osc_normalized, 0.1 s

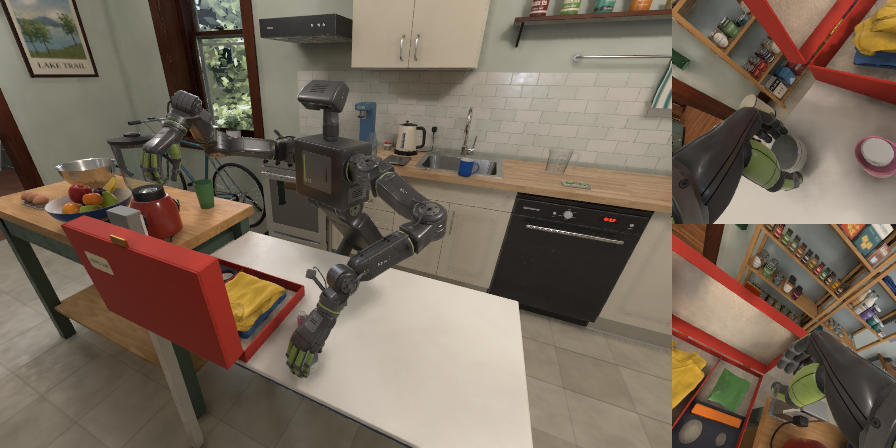R 608 -65 1198, 9 4 -100, 96 27 9, 21, tips 15 29 124, 21 65 125, 4 65 125, -12 66 121, -28 68 109. L 531 434 828, 1 0 -100, -100 4 -1, 60, tips 15 -8 125, 21 -84 125, 4 -84 125, -13 -86 122, -28 -84 110. Base. Camera 857 850 1469, -64 -62 -45, -70 71 1

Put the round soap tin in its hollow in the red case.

[0.000, 0.000, 0.000, 0.000, 0.000, 0.000, 0.55, 0.000, 0.000, 0.000, 0.000, 0.000, 0.000, 0.000, 0.000, 0.000, 0.000, 0.000, 0.000, 0.000, 0.000, 0.000, 0.000, 0.000, 0.000, 0.000, 0.000, 0.000, -0.10, 0.000, -0.008, 0.000, 0.000, 0.012, 0.000, 0.000, 0.012, 0.000, 0.000, 0.012, 0.000, 0.000, 0.010, 0.001, 0.000, 0.000, 0.000]
